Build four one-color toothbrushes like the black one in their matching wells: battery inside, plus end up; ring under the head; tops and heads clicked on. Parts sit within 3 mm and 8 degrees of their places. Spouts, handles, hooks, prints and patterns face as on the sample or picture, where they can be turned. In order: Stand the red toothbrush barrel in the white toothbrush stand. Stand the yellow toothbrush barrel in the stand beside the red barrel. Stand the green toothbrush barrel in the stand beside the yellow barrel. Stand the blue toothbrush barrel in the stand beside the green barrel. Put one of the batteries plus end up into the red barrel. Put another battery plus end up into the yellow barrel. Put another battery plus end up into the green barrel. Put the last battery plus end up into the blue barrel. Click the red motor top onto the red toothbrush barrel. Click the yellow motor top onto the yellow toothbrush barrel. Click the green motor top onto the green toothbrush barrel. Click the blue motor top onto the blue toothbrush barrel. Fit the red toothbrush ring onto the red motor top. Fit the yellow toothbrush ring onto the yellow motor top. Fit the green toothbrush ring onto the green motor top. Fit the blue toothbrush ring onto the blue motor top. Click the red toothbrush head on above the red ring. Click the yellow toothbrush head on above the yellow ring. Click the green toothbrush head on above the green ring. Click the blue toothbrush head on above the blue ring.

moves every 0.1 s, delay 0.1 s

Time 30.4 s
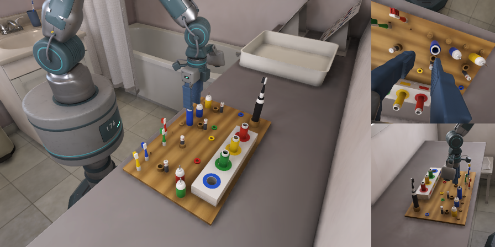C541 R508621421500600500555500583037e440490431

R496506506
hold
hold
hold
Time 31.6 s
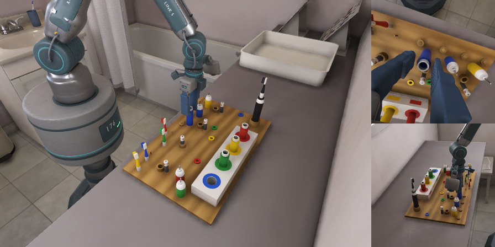C541 R507634426500600500555500583037e447495432

R498503498
R498502499
hold
R499500500
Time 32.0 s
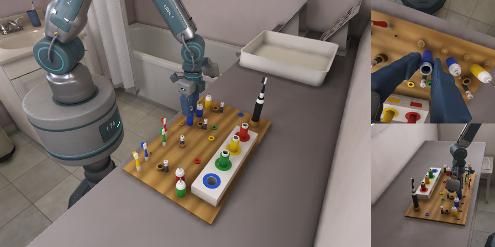C541 R506635425501600500555499583026e448495432

hold
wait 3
R500494499
R500487496
R502480483
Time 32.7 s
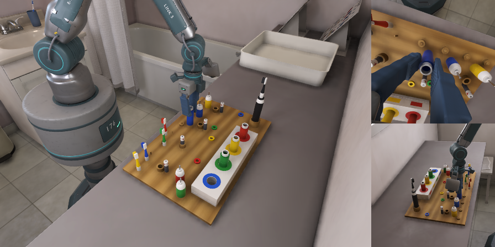C541 R506634425501600500555499583025e447495432

R505478468
R508479454501500500500
R509483448
R510486446
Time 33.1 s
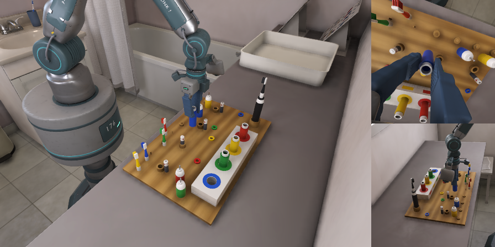C541 R509626411501600501555498583025e444493427

R510488446
R510490445500500499500
R510491445
R510493445
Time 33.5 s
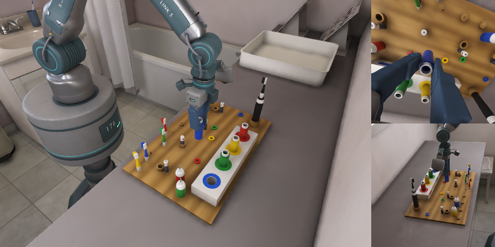C541 R513622389501600502555497583025e445496416

R510493445
R510495445
R510497446
R509500449500500499500
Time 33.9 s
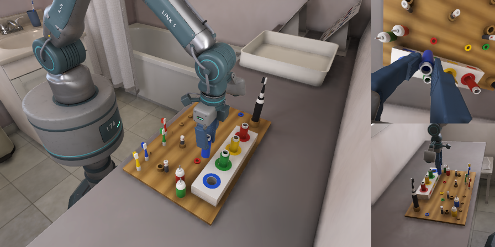C541 R518620366501600503555497583025e448501406

R508503455
R506505468
R503506482
R501503494
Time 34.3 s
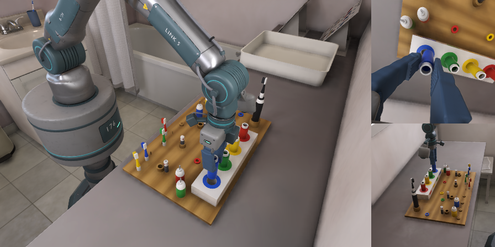C541 R521622349502600503555496583025e451509395

R500501500
hold
hold
hold
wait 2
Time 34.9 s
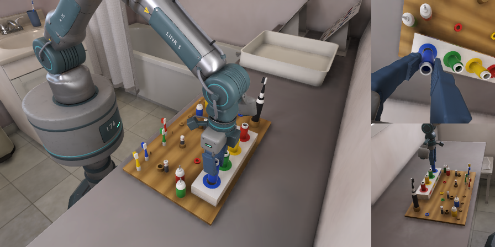C541 R521623348502600503555497583025e452511394

R499498502
hold
R500498502
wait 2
R498500501
R497502500499500500500
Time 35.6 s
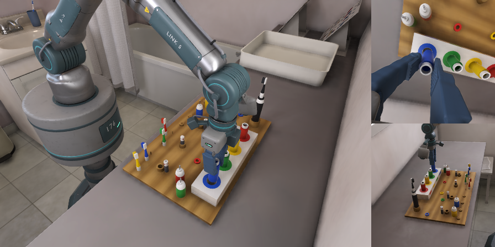C541 R521623349502600503555497583025e452511394

R497503500
R498504501
R499504501
R500504501
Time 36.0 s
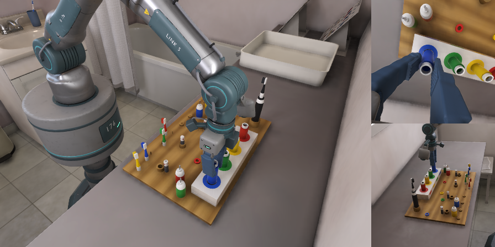C541 R521625348502600502555497583025e452511394

R500504501
R499504502
R499504502
R499504501
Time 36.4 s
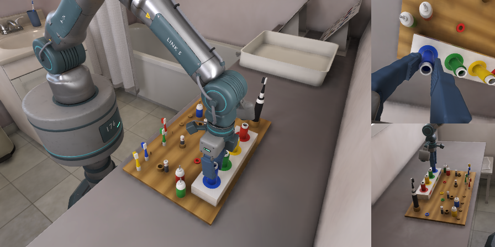C541 R521627348502600502555497583025e453512394

R500505501
R500505501
R499504501
R499503501
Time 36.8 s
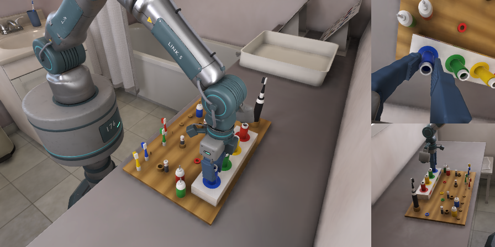C541 R521630348502600502555497583025e454513393

R499504501
R499504501
R499503502
hold
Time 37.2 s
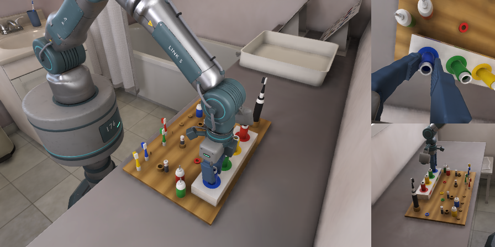C541 R521632348502600502555497583025e454514393

hold
R500499502500500500512
hold
hold
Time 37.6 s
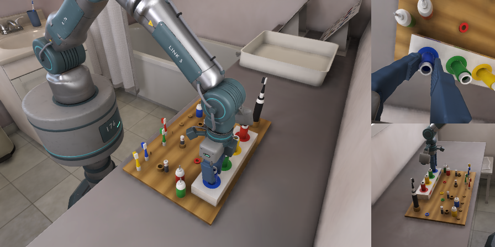C541 R521632348502600501555498583025e454514393

hold
hold
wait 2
R500497502
R501495504
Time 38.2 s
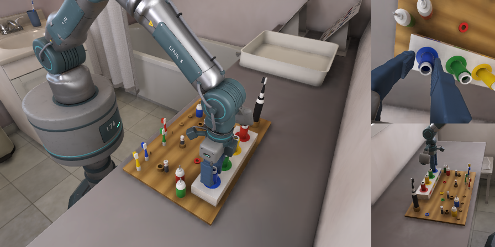C541 R521632349502600502555498583037e454514393

R501489504
R500484506
R502475514
R504469526
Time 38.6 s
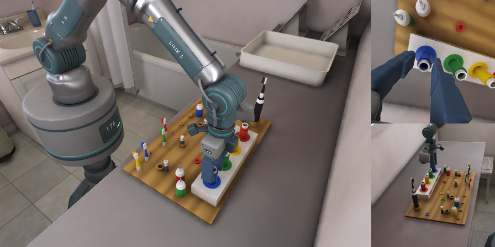C541 R521629350502600502555498583037e453512394

R507471540
R508479550500500501500
R510488555
R510493556500500501487
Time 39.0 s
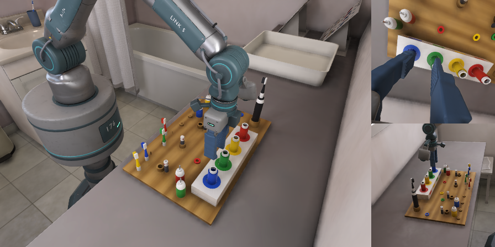C541 R524618364502600501555498583037e451505403

R510497556
R510500556500500500500
R510503556
R509506556500500500500
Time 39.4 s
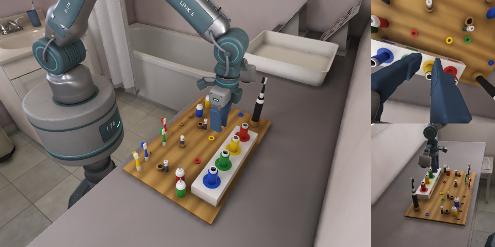C541 R529617387501600501555499583024e452502415

R510507556
R510509556
R510510555
R509512554500500500500
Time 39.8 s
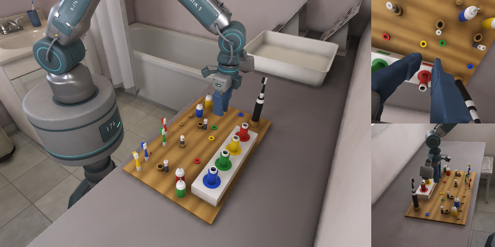C541 R533620409500600500555500583024e455502425

R510513554
R509515553
R509517548
R507517542
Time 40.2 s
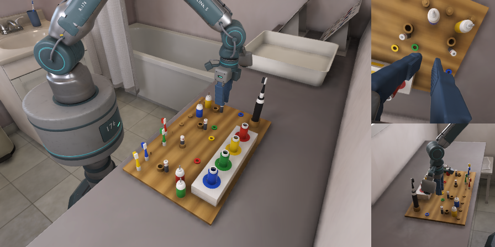C541 R537626432500600499556500583024e460505435

R505515529
R502511517
R500505506
hold
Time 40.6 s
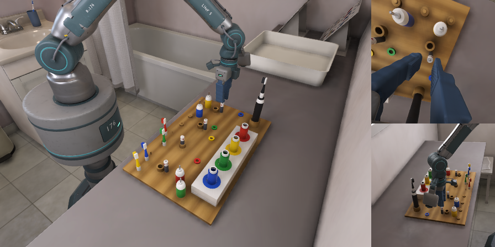C541 R540633445500600500556500583024e464510442

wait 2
R499499499
R499499498
R498499497
hold
